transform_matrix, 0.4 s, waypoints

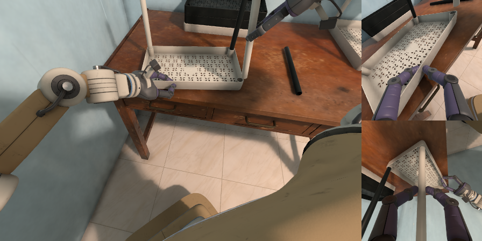R 367 -429 185, 54 21 -82, -37 93 0, 12, tips 0 -14 145, 0 14 146. L 476 -243 28, 17 -84 -51, -96 -2 -29, 2, tips 0 9 145, 0 -9 146. Camera 115 -43 403, 48 -32 -82, -55 -83 0
right matrix: -0.759 -0.369 0.536 0.367 -0.301 0.930 0.213 -0.429 -0.577 0.000 -0.817 0.185; gripper: 0.012; thumb: 0.000 -0.014 0.145; index: 0.000 0.014 0.146
left matrix: -0.236 -0.956 0.171 0.476 -0.541 -0.017 -0.841 -0.243 0.807 -0.291 -0.514 0.028; gripper: 0.002; thumb: 0.000 0.009 0.145; index: 0.000 -0.009 0.146

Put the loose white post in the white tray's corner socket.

right matrix: -0.764 -0.370 0.529 0.374 -0.295 0.929 0.222 -0.431 -0.574 0.014 -0.819 0.174; gripper: 0.000; thumb: 0.000 -0.005 0.141; index: 0.000 -0.002 0.139
left matrix: -0.236 -0.956 0.173 0.476 -0.541 -0.019 -0.841 -0.243 0.807 -0.292 -0.513 0.028; gripper: 0.000; thumb: 0.000 0.002 0.142; index: 0.000 0.003 0.140
